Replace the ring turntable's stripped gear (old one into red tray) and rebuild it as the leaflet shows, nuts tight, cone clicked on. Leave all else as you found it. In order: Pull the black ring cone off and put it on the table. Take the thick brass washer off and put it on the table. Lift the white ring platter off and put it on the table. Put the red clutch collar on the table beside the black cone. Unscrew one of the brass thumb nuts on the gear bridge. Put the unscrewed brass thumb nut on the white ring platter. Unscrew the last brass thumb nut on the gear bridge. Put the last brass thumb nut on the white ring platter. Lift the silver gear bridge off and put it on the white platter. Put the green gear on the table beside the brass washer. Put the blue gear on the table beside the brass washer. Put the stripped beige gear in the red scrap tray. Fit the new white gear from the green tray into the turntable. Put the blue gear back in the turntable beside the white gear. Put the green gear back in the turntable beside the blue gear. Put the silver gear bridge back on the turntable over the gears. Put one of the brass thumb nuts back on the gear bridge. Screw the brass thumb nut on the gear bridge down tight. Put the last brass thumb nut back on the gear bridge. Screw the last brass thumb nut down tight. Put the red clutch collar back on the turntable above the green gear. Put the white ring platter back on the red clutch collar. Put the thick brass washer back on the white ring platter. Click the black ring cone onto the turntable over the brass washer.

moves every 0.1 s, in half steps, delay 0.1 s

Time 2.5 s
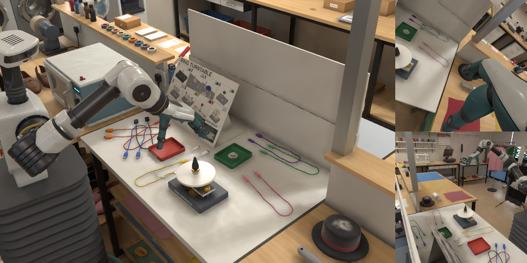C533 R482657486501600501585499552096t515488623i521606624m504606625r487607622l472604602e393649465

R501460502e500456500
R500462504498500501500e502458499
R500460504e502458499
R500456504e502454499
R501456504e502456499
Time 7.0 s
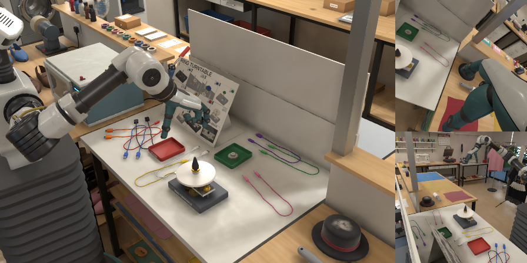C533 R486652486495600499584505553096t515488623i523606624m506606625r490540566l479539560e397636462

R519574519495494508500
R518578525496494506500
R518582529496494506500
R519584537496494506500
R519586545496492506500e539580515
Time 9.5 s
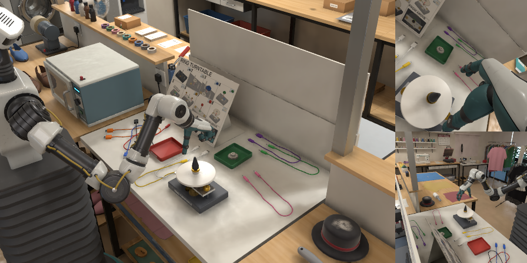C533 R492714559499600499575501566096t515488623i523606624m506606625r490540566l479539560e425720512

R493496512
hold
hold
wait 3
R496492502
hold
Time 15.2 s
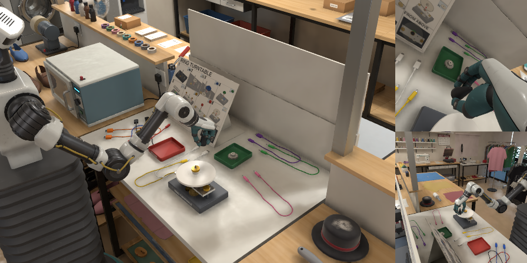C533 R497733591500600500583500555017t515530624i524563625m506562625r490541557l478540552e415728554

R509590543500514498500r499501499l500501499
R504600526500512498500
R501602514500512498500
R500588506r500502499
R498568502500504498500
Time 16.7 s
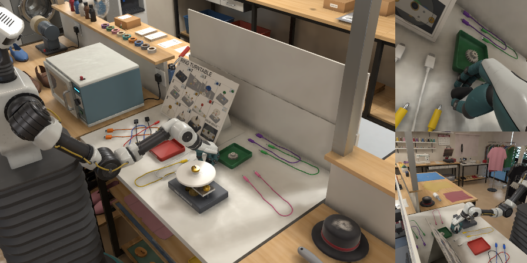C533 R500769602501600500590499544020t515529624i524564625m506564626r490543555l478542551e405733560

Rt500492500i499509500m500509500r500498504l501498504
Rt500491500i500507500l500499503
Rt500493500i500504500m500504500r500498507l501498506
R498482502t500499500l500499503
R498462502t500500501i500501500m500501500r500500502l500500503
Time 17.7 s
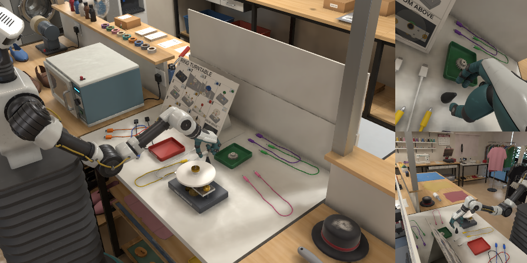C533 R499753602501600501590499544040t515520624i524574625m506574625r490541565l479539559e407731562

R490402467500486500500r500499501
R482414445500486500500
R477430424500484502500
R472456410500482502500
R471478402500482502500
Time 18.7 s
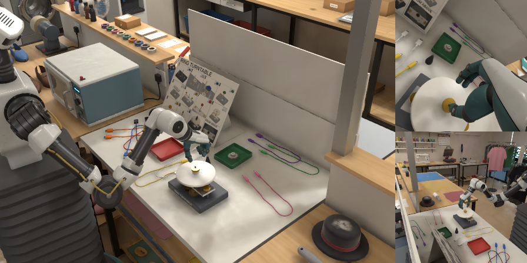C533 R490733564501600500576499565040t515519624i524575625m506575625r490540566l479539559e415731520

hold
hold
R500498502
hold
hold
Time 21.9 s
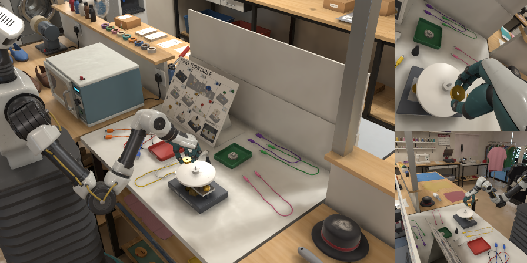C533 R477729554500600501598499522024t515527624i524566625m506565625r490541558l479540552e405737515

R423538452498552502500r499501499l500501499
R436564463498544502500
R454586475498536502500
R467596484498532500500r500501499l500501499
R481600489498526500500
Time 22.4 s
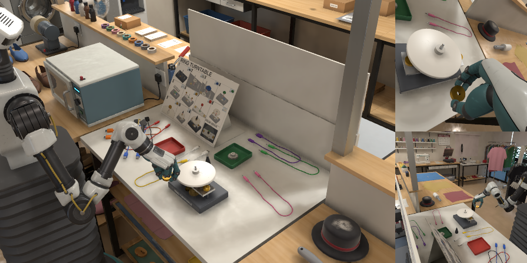C533 R461744543500600501598500481024t515527624i523566625m506565625r490542557l478541551e382747517

R488596495498520500500
R494584498498514500500
R496564502
R498544502500502500500
R500526502
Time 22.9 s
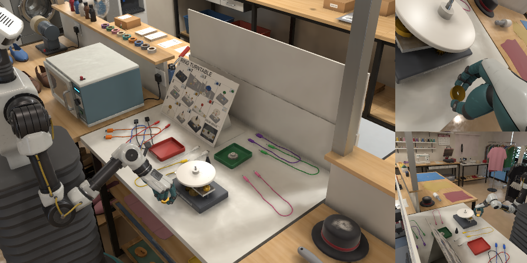C533 R459764542500600500595500468024t515527624i523566625m506565625r490542556l478542551e370749519

R500514502
hold
R498498502
hold
hold
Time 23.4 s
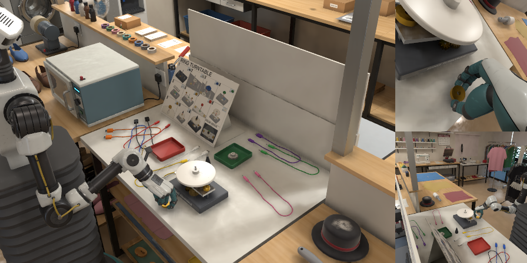C533 R459768542500600500595500467024t515527624i523566625m506565625r490542556l478542551e368750518

hold
hold
R500498502
R502498504
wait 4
R498500502
R498506502
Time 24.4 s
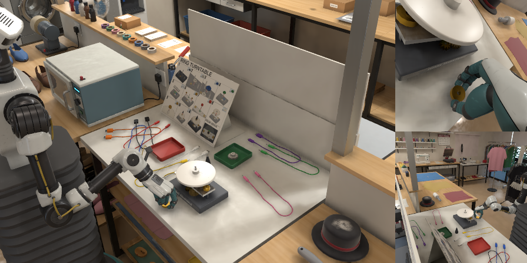C533 R460769542500600500595500467024t515527624i523566625m506565625r490542556l478542551e368750519

R498508502
R500508502
R500498502
hold
hold
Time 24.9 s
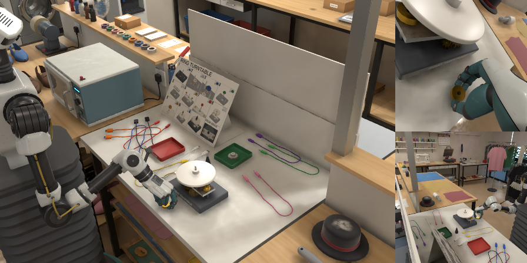C533 R459769542500600500595500467023t515527624i523566625m506565625r490542556l478542551e368750518

hold
hold
hold
R498496502t500508498i500497499m500496499
Rt500501500i500499500m500499500
R500496502t500498500i500502500m500502500
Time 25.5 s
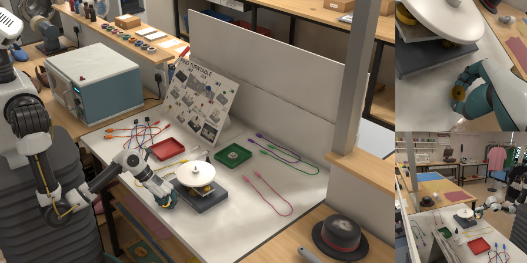C533 R459769542500600500595500467024t515527624i524566625m506565626r490542556l478542551e368750519

R500496502t500496500i500504500m500504500
Rt500493500i500508500m500509500r500499502l500499501
Rm500508500r500499504l500498504
Rt500496500i500504500l501497504
Rt500502500i500499500m500498500r500499506l501499505
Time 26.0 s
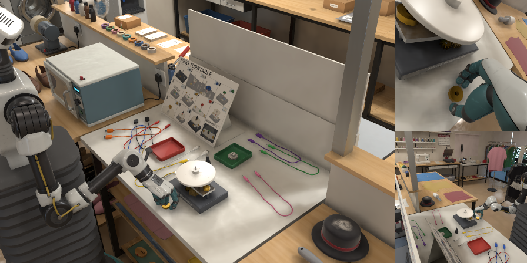C533 R460769542500600500595500467040t515519624i524574625m506574626r490541559l478540553e368750519

R500484502t500505500i500499500m500498500r500499507l501499506
R500462502500496500500t501510499i500497500m500496499r500499504l501500503
R502436502500486500500t500503499i500499500r500500503l500500502
R502412504500472500500t500506499i500496500m500495499r500500499l500500499
R507396509500458500500t499500500i500499500m500499500r500500501l500500501
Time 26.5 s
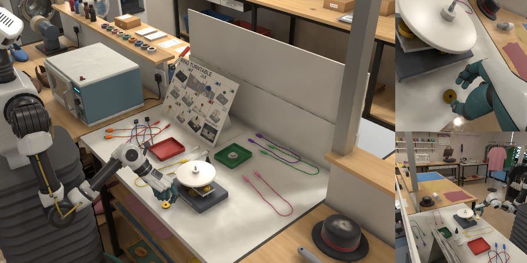C533 R460760542500600500596500474030t515526624i524572625m506571625r490540565l479539559e371749517

R515392513500448500500t500506499i500497499m500498499r500500499l500500499
R527398520500440502500t500496501i500500501m500502501r500500501l500500501
R538406529500436502500i500500501
R555426540502436502500i500501500
R570452553502438502500
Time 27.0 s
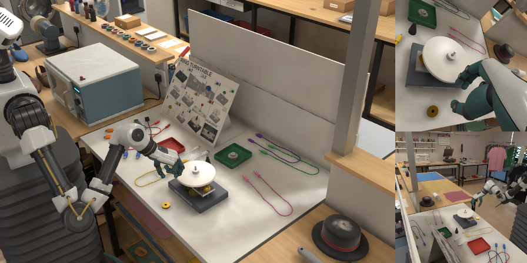C533 R468733548500600499596500529031t515524624i524570626m506570625r490540566l478539559e400730492

R584476560502444500500t500499500
R590494565502448500500
R574510554502460500500
R552520536502474498500
R525520518
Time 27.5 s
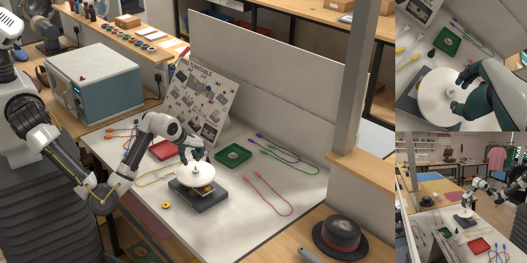C533 R486732560499600500577501563032t515524624i524571625m506571626r490540566l478539559e413730508

R508510507500496498500
hold
hold
R498500502
R498520502
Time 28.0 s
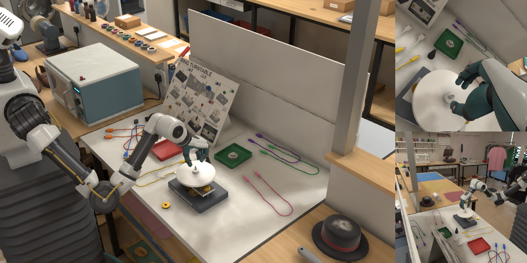C533 R489735561500600500575500566032t515524624i524571625m506571625r490540566l478539559e414731512

R496540500502502500500t500505500i500496500m500495500
R496544500
R496534500t500505500m500494500
R498520502t500504500i500496500m500494500
Rt500499500m500494500
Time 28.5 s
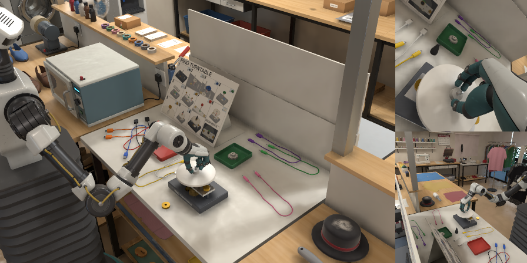C533 R489744561500600501576500565023t515528624i524567625m506565626r490540566l478539559e410733511

Ri500496501m500500499
R498498502i500496500m500501499
Ri500495500
Rt500501500i500498500
Rt501509498i499496499m500496499r500500499l501500499
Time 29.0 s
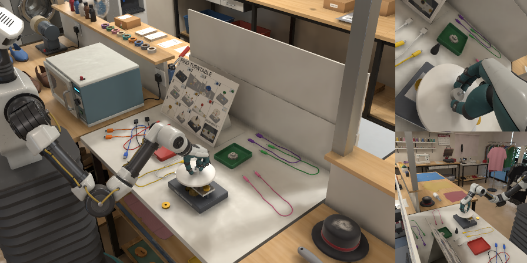C533 R489744561500600501576500565022t515526625i524562626m506564625r490540566l478539559e409734511

Rt501515496i499494498m500494498r500500497l501500497
Rt502517495i499492497m500493497
R496498500r500500497
Ri498492497r500500497l501501498
R496496500l501501498
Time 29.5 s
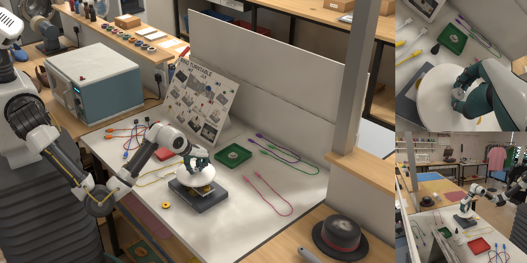C533 R489744561500600501576500565018t515529624i524561625m507562624r490540562l479539556e409734511

Rr500500497l501501498
Rr500500497l500500498
hold
R498484502t501514496m499493498r500501497l500500498
R498464502
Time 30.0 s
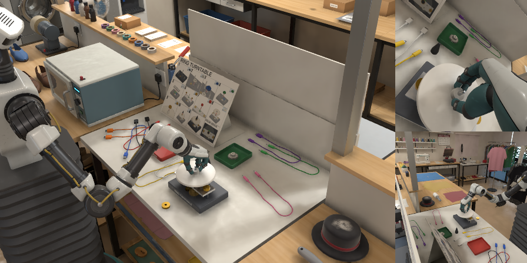C533 R488744561500600501576500565018t515529624i524562625m507563625r490540559l479540553e409734511

R498442502t502515496l500501499
R496428502i499491497r499501499l500501499
R500424494
R505428482t502518495i499490497m500492497r500502499l500501499
R515444457t502520494i498489497m500491496
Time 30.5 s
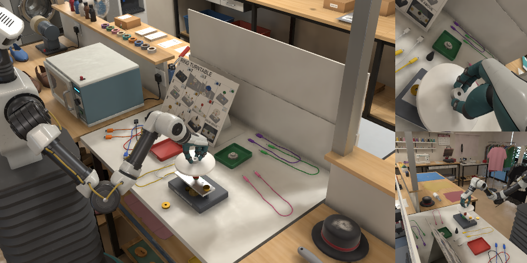C533 R489730560500600501576499565018t515529624i524561625m506562625r490542556l478541551e415729511

R527466426t502521494m500490496r500501499
R535482404i498489496
R537490398500500500500
R537494398
R537498402
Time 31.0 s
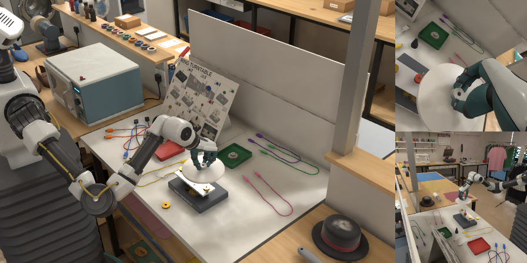C533 R497724539500600500576500565017t515529624i524561625m507562625r490543556l478542551e418711487

R537508404
R537524406
R532546414
R527564428
R520580443
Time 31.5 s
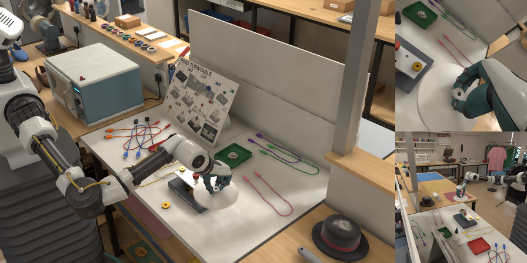C533 R507732515500600501576500565017t514529624i524561625m507562625r490543556l478542551e415695472

R515592459
R508600473
R503600484t504521493
R501588492
R498568498
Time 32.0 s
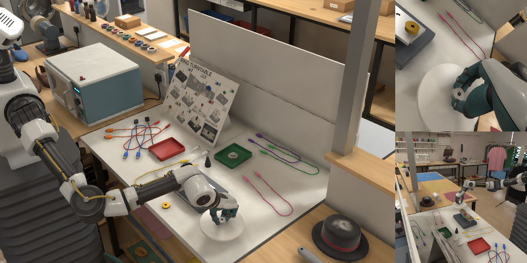C533 R510757506499600501576500565017t515529624i524561625m507562625r490543556l478542551e414706478

R498544500
R498526502
R498512502
hold
hold
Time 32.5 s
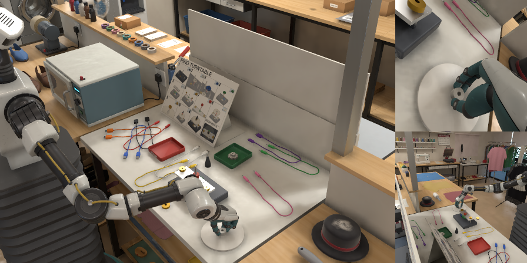C533 R511767506500600500576500565017t515529624i525561625m507562625r490543556l478542551e414713483

R496496502
hold
Rt502516496i498492498m499492497
Rt501505499i499497499m500497499
Rt500499500i500501500m500501500
Rt500497500i500503500m500503500
Rt500496500i500505500m500505500
Rt500494500i500509500m500508500r500499504l500498504
R498494502t500497500i500507500m500506500r500499503l500499503
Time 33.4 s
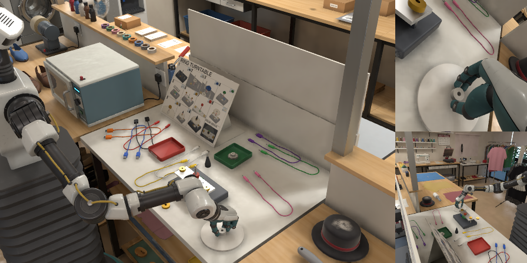C533 R510767506500600500576500565026t515525625i524565625m507566625r490543556l478542551e414713483

Rm500503500r500498507l501498506
Ri499500500r500499504
R498494500l500500503
R498476502r500500502l500500502
R498454502r500500502l500500502
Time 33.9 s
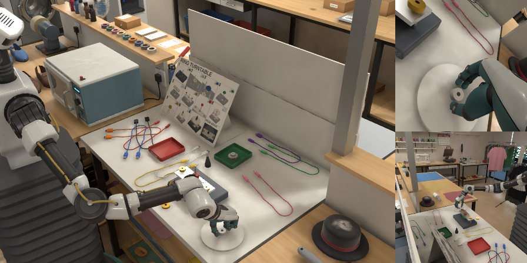C533 R511766506500600500576500565033t515523625i524570626m507571625r490541563l478540557e414713483

R496426506r500500502
R491410511r500500502
R488400521
R483402535
R476410552
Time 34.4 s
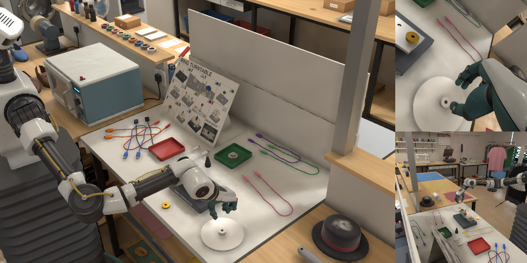C533 R509746509500600500576500565033t515523625i523570626m507571625r490541565l478539559e414703476

R471424566
R466442582
R463462590
R461480595
R461488595
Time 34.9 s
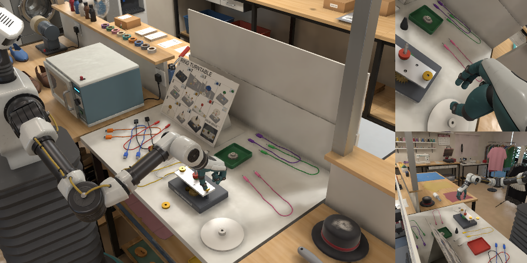C533 R501731528500600500576500565033t515523625i523570626m507571625r490541566l478539559e414701475

R461496599
R461500597
R461502597
R461506593
R469514572
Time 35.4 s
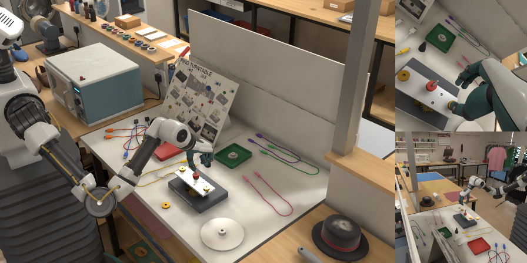C533 R491732555500600501576500565033t515523625i523570626m507571625r490541566l478539559e415726503

R481518545
R491512519
hold
hold
hold
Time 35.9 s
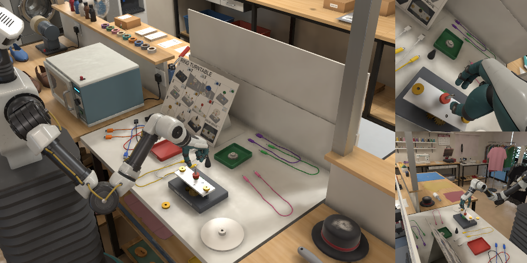C533 R488734561500600500576500565033t515523625i523570626m507571625r490541566l478539559e414731511

hold
R498516504
R498536504
R498552502
R498554502t500506500i500495500m500495500
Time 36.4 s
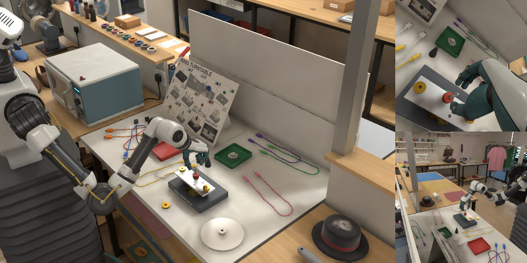C533 R489741561500600500576500565033t515523625i523570626m507571625r490541566l478539559e411733511

R496546502
R496530500t500506500i500494500m500495500
R498516500t500505500i500494500m500495500
Rt500505500i500494500m500495500
R498500502t500502500i500498500m500499500
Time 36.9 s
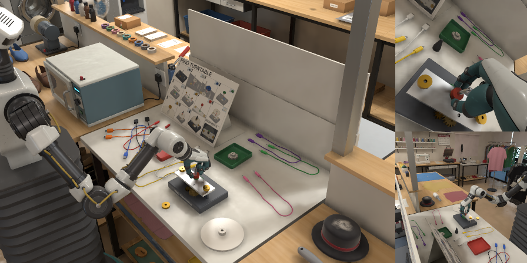C533 R488749561500600500576500565020t515529625i524563626m507564625r490541566l478539559e407735511

Rt501506498i500498499m500499499
Rt501511496i499496498m499497498r500500497l501500497
Rt501513496i499495498m499495498
Rt501511497i499494498r500500497
Rt501511497i499493498m500494498r500500497l501500498
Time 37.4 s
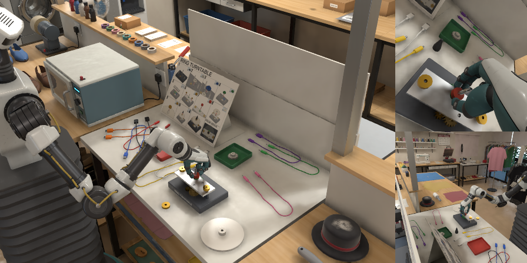C533 R488749561500600500576500565018t515530624i524563625m506564625r490540563l479539556e407735511

R498486502l500500498
R498466502m500495498r500500497l500500498
R498446502r500500497l500500498
R498432502
R498424500r500501498l500501498
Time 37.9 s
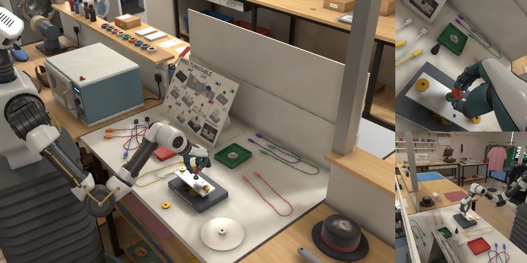C533 R488742561500600500576500565018t515530624i524563625m506564625r490540559l479539554e409734511

R498422502
R509434517500498500500
R527450544500494500500r499501498l500501499
R543470569500492500500
R552482586500490500500
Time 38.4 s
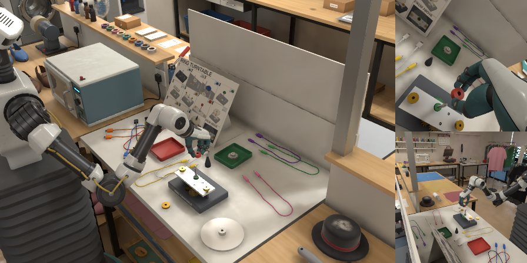C533 R492727566500600501574500567018t515530624i524563625m506564625r490542557l478541552e418728519

R552504588498488500500
R550526584498486498500
R541552569500486498500
R530576552500486498500
R521592536500486498500
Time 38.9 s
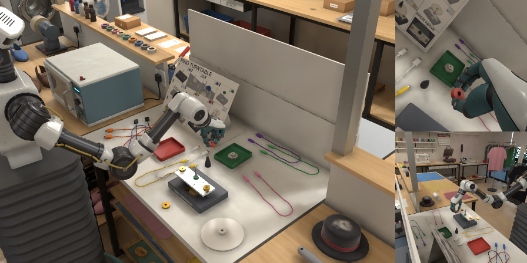C533 R506735588499600500565501576018t515530624i524563625m506564625r490542556l478541551e424722547

R512600523500486498500
R507604513500488498500
R502604506500490498500
R500588504502494498500
R498566502502496498500
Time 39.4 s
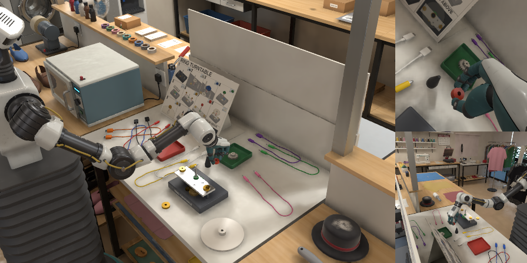C533 R508761592499600500556500583018t515530624i524562625m506564625r490542556l478541551e421725548

R496544500
R496528500
R498514500
R498504500
hold
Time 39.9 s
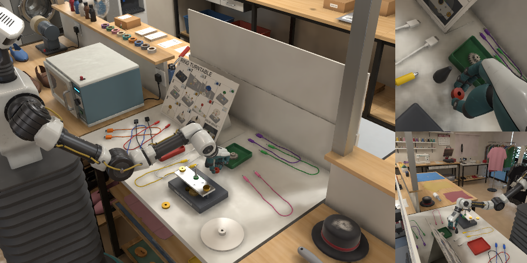C533 R508769592500600501556500583018t515530624i524562625m506564625r490542556l478541551e420725548

Rt501510498i499495499m500496499r500501500
hold
Rt501508498i499496499m500497499
Rt500503499i500498499m500499499
R498496500t500499500i500501500m500501500r500499500
Rt500497500i500503500m500503500
Rt500495500i500505500m500505500
Rt500492500i500509500m500508500r500498503l500499501
Rt500494500i500507500m500505500r500499506l501498505
Rt500497500i500504500l500499504
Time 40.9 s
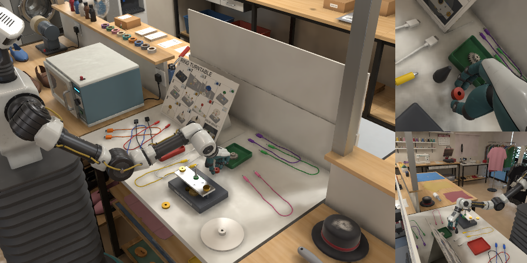C533 R508769592500600500556500583033t515523624i524570626m506571625r490540558l478541552e420725548

Rr500500503l500499503
R496492500t500502500i500499500r500500505l500499505
R496472500500502500500t501507499i500497500m500498500r500500503l501500503
R496446500500506500500t500503500m500497500r500500503l501500503
R490416497500516500500t500504500m500498500
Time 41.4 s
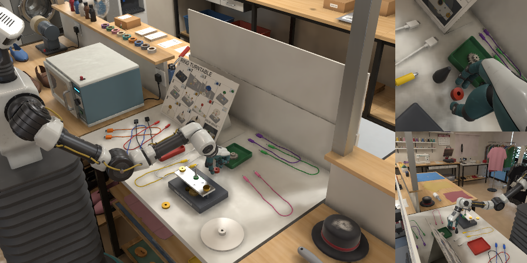C533 R508767592500600500556500583033t515523624i524571626m506572625r490540565l478539559e420726548

R480398493498526500500t500498500m500501500
R461396481498534500500t500499500m500499500
R442408470500540500500m500499500
R421438456500542500500
R406466447500542500500
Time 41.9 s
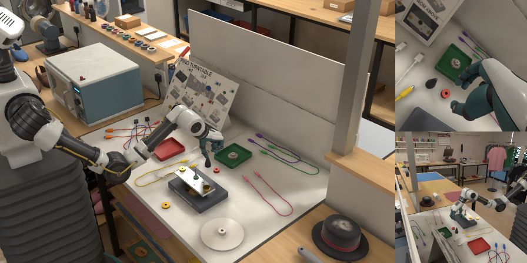C533 R501744588501600500574499567030t515525624i524569625m506569625r490540566l479539560e416730547

R400490443498540502500
R402502445498536502500
R423514458500526502500
R448522472500514502500
R473518486498506502500
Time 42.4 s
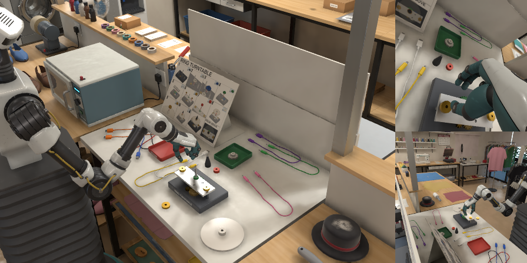C533 R479741575501600501592499539029t515525624i524569625m506569625r490540566l479539560e398742541

R490506495498502502500
hold
hold
hold
R498514502
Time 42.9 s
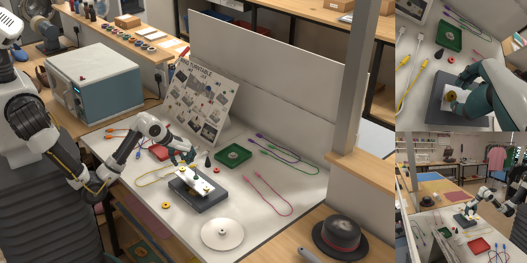C533 R475744573500600500593500537029t515525624i524569625m506569625r490540566l479539560e395744540

R498528504t500504500i500495500m500496500
R496532504
R498524502t500504500i500494500m500496500
R498514500t500504500i500494500m500496500
R498504500t500504500i500494500m500496500
